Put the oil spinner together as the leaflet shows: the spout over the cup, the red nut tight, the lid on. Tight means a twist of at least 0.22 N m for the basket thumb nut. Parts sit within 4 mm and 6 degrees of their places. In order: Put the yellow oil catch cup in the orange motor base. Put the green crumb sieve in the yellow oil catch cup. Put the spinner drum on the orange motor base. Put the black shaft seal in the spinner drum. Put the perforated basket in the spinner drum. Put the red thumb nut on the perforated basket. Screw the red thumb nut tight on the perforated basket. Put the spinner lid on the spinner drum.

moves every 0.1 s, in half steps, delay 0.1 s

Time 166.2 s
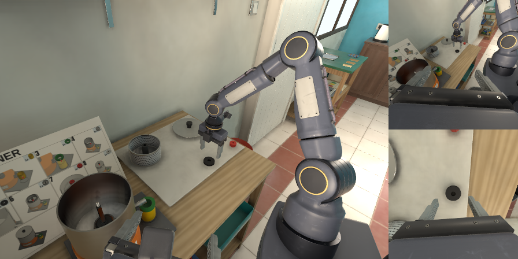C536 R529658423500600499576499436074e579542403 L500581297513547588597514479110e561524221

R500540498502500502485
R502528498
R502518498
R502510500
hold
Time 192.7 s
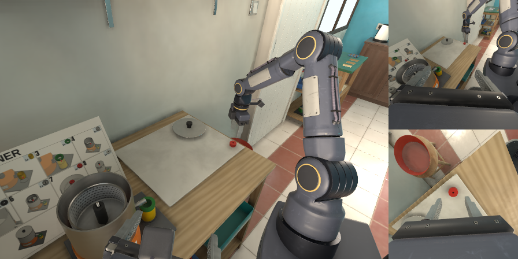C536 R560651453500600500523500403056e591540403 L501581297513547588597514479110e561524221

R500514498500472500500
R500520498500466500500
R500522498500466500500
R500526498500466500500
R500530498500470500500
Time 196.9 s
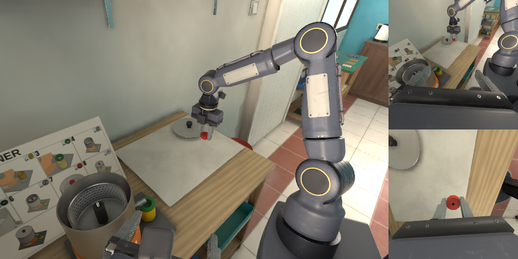C536 R519633419500600500584500446032e584535395 L500581297513547588597514479110e561524221

R418466430500468500500
R420466426500468500500
R425466424500466500500
R429466421500466502500
R430464417498466502500e450516496
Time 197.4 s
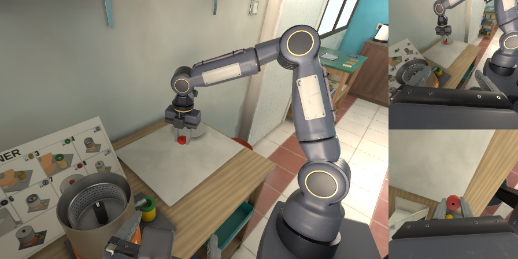C536 R498624400501600500596499473032e572537394 L501581297512547588597514479110e561524221

R436466418500466500500e448518494
R438466414500468500500
R440466412500470500500
R440466410500472500500
R441466406500472502500
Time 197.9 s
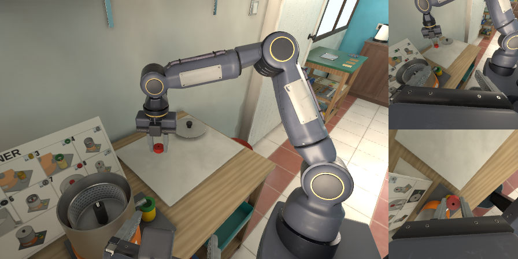C536 R480615377501600500600499503032e558541391 L501581297512547588597514479110e562524221

R443466408500474502500
R446468411500480500500
R443468408498482500500
R441474408500484500500
R439480408500484502500
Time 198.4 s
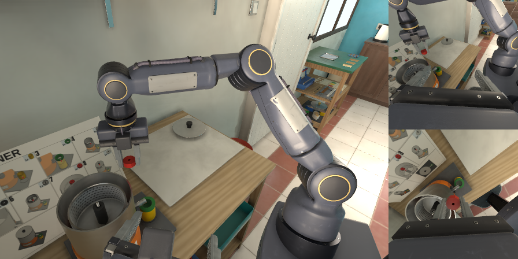C536 R465607353501600499597499523032e541546379 L500581297512547588597514479110e562524221

R440498414500486502500
R445514425500490502500
R460534449500492500500
R478544469500494500500
R491538489
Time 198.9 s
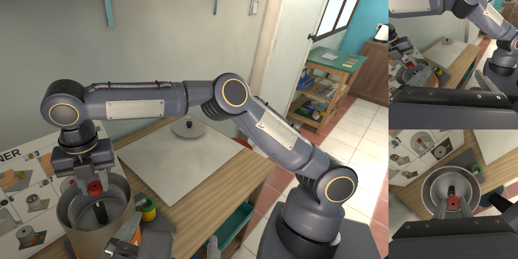C536 R451610333502600500594498533032e525557360 L500581297513547588597514479110e562524221

R498524498
R502512500
hold
R502498502
R502498502
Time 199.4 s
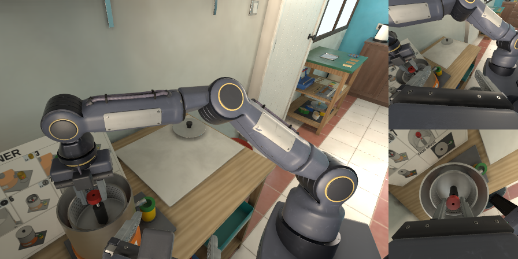C536 R450615332501600500594499534032e523559360 L500581297513547588597514479110e562524221

hold
hold
R504498502
hold
R504498502
hold
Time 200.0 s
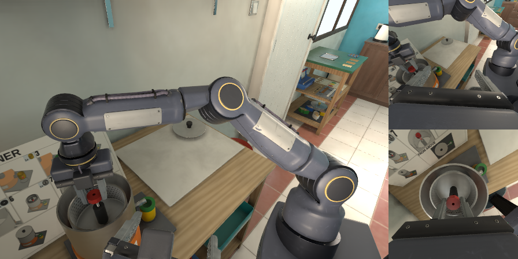C536 R450615333501600500594499534032e523559360 L500581297513547588597514479110e562524221

hold
hold
R504508500
R506518501
R504520500
R504518500500500502500
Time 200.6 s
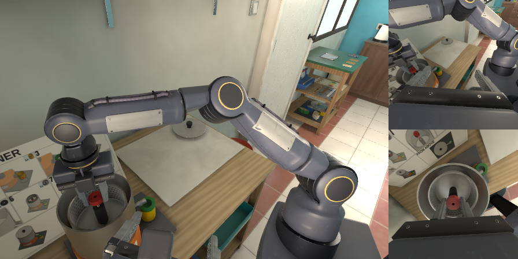C536 R450618333501600500594499534032e523559361 L500581297513547588597514479110e562524221

R504516500
R502510502
hold
hold
R504502502500544500500
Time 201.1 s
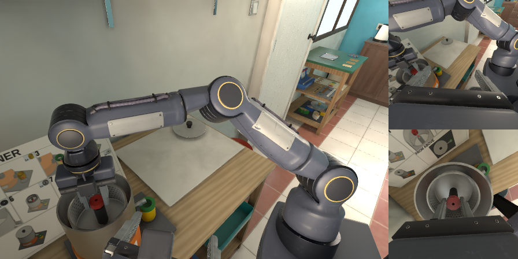C536 R450620333500600500594500534032e523559362 L500581297513547588597514479110e562524221

R504502502500590498500e500500496
R504502502500612498500
R504502502500614500500
R504502502500612498500
R504502502500614498500
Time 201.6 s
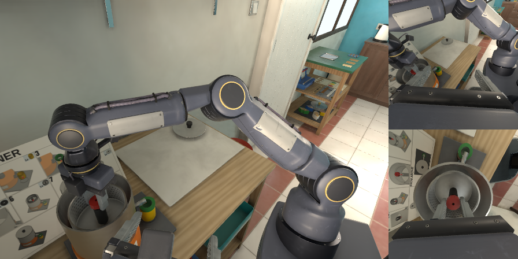C536 R450620333500600500589500454032e524558360 L500581297513547588597514479110e562524221

R504500502500614498500
R504500502500612498500
R504500502500614498500
R504500502500612498500
R504500502500614498500e501498490
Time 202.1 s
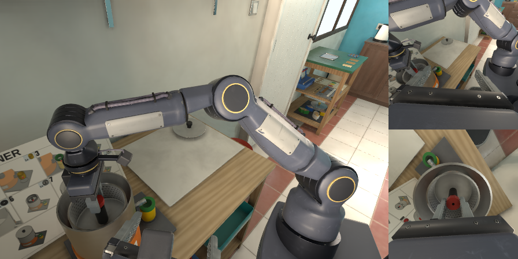C536 R450621333500600500506500400032e525555356 L500581297513547588597514479110e561524221

R504500502500612500500
R504500502500612500500
R504500502500610498500
R504500502500610498500
R504500502500610500500
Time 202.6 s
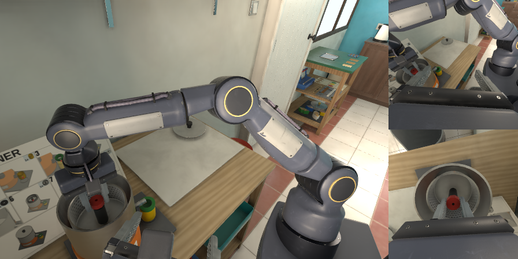C536 R450621333500600500417500444032e526553353 L500581297513547588597514479110e562524221

R504500502500612500500
R504500502500612498500
R504500502500612498500
R504500502500612498500
R504500502500612498500e499502488
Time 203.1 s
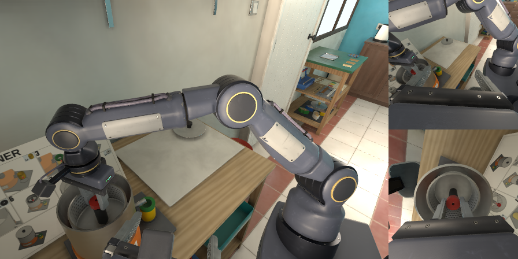C536 R450621333500600500410500543032e527552348 L500581297513547588597514479110e562524221

R504500502500604498500
R504500502500566498500
R504500502500524500500
hold
hold
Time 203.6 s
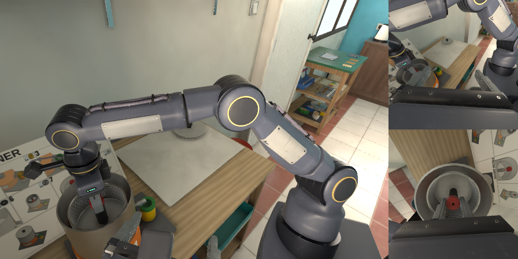C536 R450621333500600500450500586032e527551345 L500581297513547588597514479110e562524221

R504500502500500498514
R504500502500500498509
hold
hold
hold
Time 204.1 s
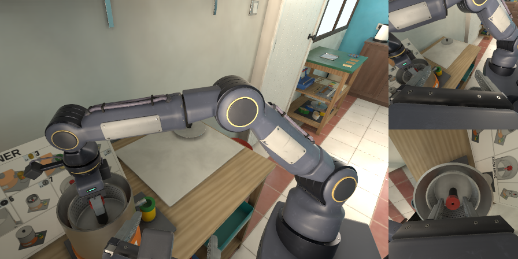C536 R450621333501600500450501587046e527552345 L500581297513547588597514479110e562524221

hold
R502498500500492502500
R502498500500454502500
R502498500500414500500
R502498500500394500500
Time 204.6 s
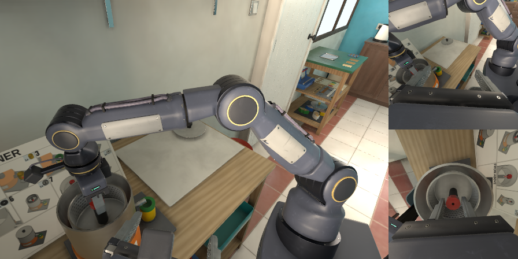C536 R450621333500600500432500573041e527551346 L500581297513547588597514479110e562524221

R504498500498392500500
R504498500498392500500
R502500500500392500500
R502500500500390502500
R502498502500392500500
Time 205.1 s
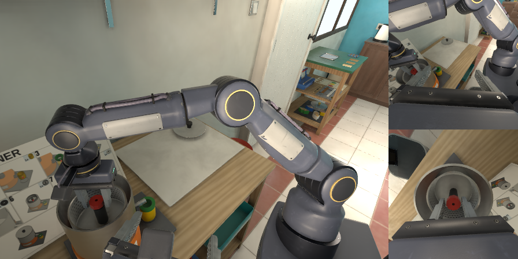C536 R450621333501600500402501481041e526553350 L500581297513547588597514479110e562524221

R502496502500392500500
R502498500500388500500e493512521
R504500500498390500500
R504500500498390500500
R502498500500392500500
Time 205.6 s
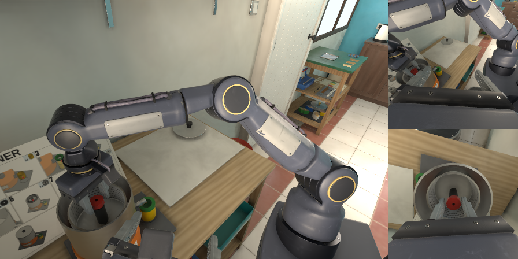C536 R450621333501600500464500407041e525555355 L500581297513547588597514479110e562524221

R502498500500392502500
R502500500500390502500
R504498502500390500500
R504498500500390500500
R502498502500392500500
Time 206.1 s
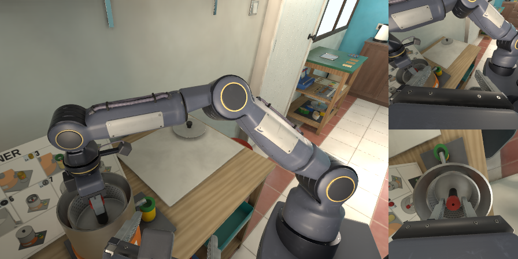C536 R450621333501600500560499420041e524556358 L500581297513547588597514479110e562524221

R502498500500392500500
R502498500500392500500
R502500500500390502500e494514515
R504500500498388502500
R504500500500390500500
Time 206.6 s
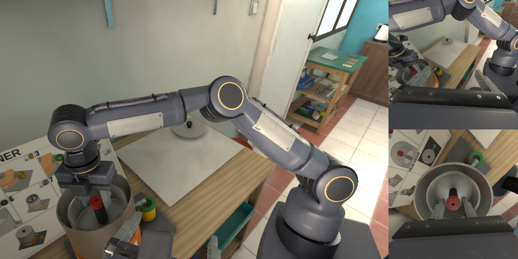C536 R450621333500600500600500508041e523559361 L500581297513547588597514479110e562524221

R502498502500390500500
R502498500500390500500
R502498500500390502500
R502498500500390502500
R502498502500398500500
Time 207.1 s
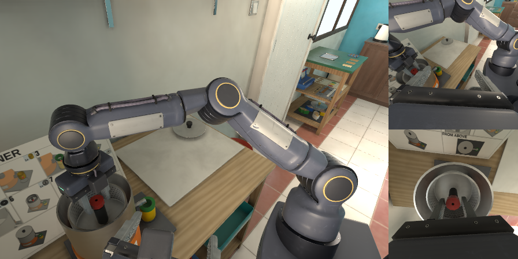C536 R450621333500600500546500589041e522561364 L500581297513547588597514479110e562524221

R502498500500436500500
R502500500498476500500
hold
R504498500500500500460
hold
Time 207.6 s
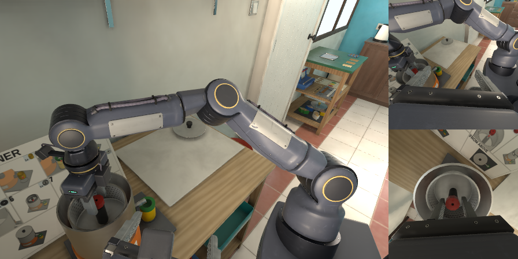C536 R450621333501600499509501600041e522563365 L500581297513547588597514479110e562524221

hold
hold
R502500502500508500500
R502500502500544500500e498504500
R502500502500586500500
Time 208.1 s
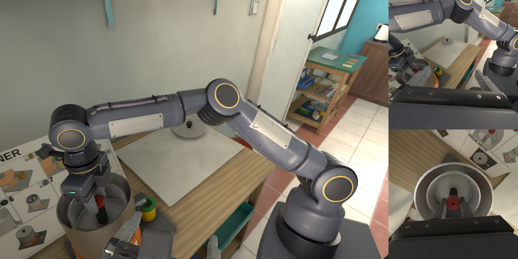C536 R451621332501600499515500599032e522563365 L501581297513547588597514479110e562524221

R502500502500604500500
R502500502502608500500
R502498502502610500500
R502498504500612500500
R503498504500612498500
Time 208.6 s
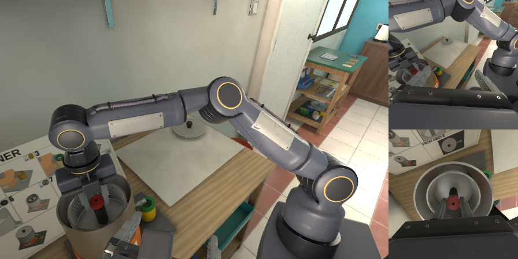C536 R450621332500600499589500545032e523560363 L500581297513547588597514479110e562524221

R503498504500610498500e499496492
R503498504502610498500
R503498504500610498500
R503498504500608498500
R504498502500610498500
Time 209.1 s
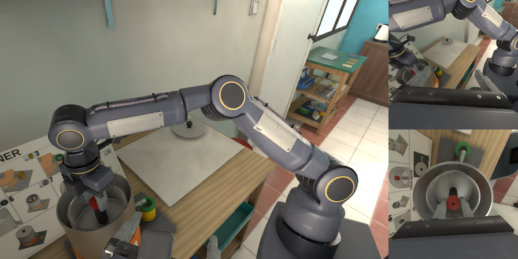C536 R450621332500600499586500448032e524558360 L500581297513547588597514479110e562524221

R506498503500612498500
R506498503500610498500
R506498503500610498500
R506498503500610498500e499500490
R506498503500612498500
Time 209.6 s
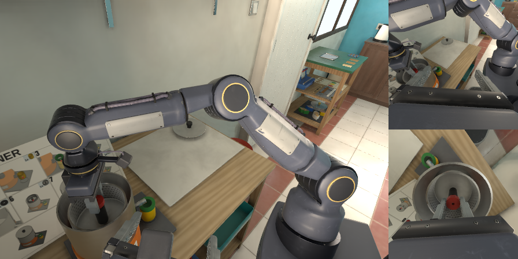C536 R450621333500600500501500400032e525555356 L500581297513547588597514479110e562524221

R506498503498608498500
R506498501498610498500
R506498501500612498500
R506498501500608500500
R504498500500608500500
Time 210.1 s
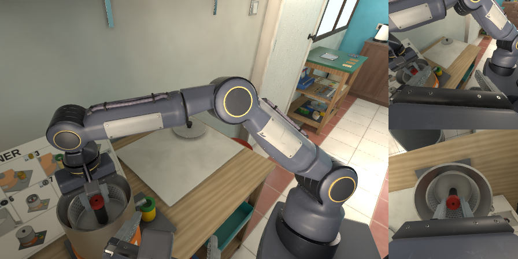C536 R450621333500600500415500447032e526554353 L500581297513547588597514479110e562524221

R504498500500608500500
R504498500500610500500
R504498500500608500500
R504498500500610500500
R504498500500610500500
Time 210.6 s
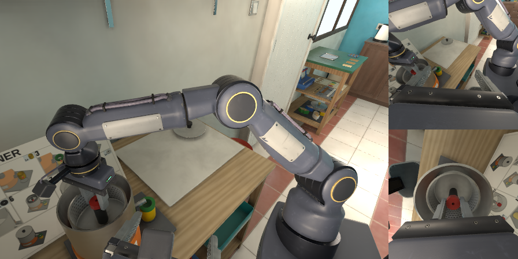C536 R450621333500600500410500543032e527552348 L500581297513547588597514479110e562524221

R504498500500602500500e497500490
R502498500500564500500
hold
hold
hold
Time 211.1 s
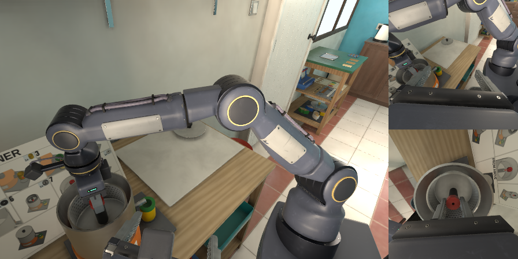C536 R450621333500600500448500586032e527551346 L500581297513547588597514479110e562524221

R502498500500500500514
R502498500500500500509
hold
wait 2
R504498502
hold
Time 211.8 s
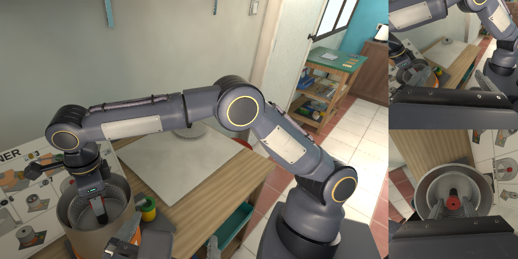C536 R450621333500600500448500586046e527551346 L500581297513547588597514479110e562524221

hold
R502498500500476500500
R502498500500434500500
R504500502500404500500
R504500502498392500500
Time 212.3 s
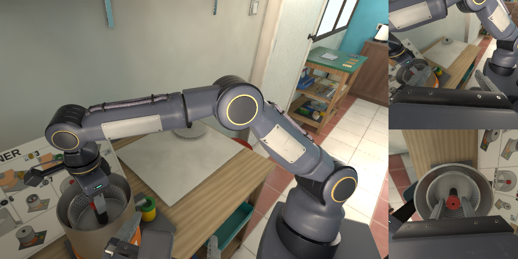C536 R450621333501600500425500566041e527552346 L500581297513547588597514479110e562524221

R502498500498388500500
R502498500500388500500
R502498500500388502500
R502498502500390500500
R502498502500390500500
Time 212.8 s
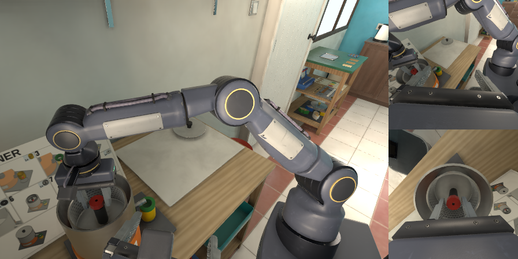C536 R450621333501600500404500471041e526553351 L500581297513547588597514479110e562524221

R504500500500392500500
R504500500498390500500
R502498500498390500500e493514521
R502498500500390502500
R502498500500392502500
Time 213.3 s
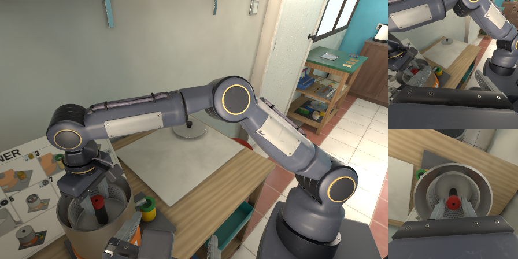C536 R450621333501600499474500403041e525555355 L500581297513547588597514479110e562524221

R504498500500390500500
R502500502500390500500
R502498502500392500500
R502498500500392500500
R504498500500392502500
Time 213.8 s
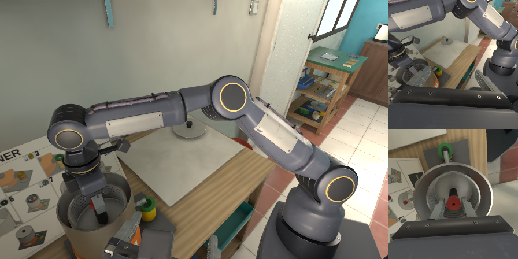C536 R450621333501600500568499426041e524557359 L500581297513547588597514479110e562524221

R504498500500388502500
R502498500500390500500
R502500500500390500500
R502500500500390500500e494516513
R502498500500390500500
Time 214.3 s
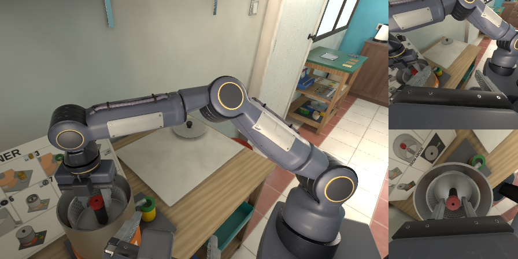C536 R450621333501600500598499519041e523559361 L500581297513547588597514479110e562524221

R502498502500392500500
R504498500500392500500
R504500500498390500500
R502500500498392502500
R502498502500414502500
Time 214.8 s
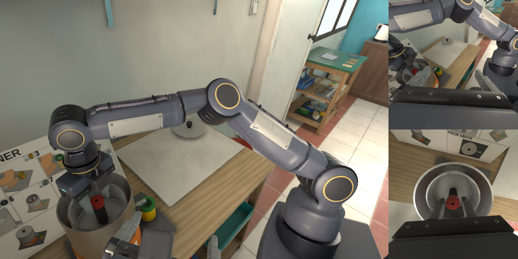C536 R451621333501600500536500593041e522562364 L500581297513547588597514479110e562524221

R502498500500458500500
R502498500500488500500
hold
R502498500500500500460
hold
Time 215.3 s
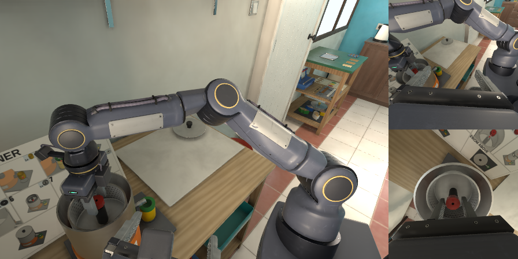C536 R450621333501600500507500600041e522563365 L500581297513547588597514479110e562524221

hold
hold
hold
R504498502
R504498502500524500500
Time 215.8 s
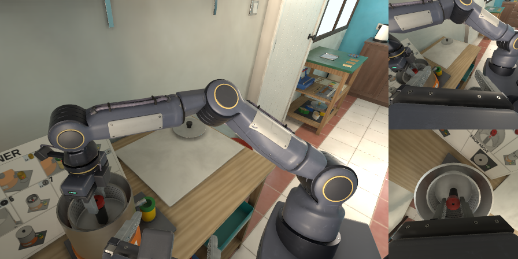C536 R450621333501600500507500600032e522563365 L500581297513547588597514479110e562524221

R504498502500568500500e500500500
R504498502500598500500
R504498502500608500500
R504498502500612500500
R504498502500610500500
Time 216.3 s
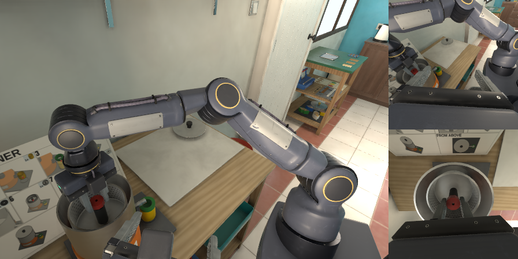C536 R450621333501600499571500570032e522562364 L500581297513547588597514479110e562524221

R504498502500612500500
R504498502500612498500
R504498502500612498500
R504498502500610498500e499498490
R504498502500610498500
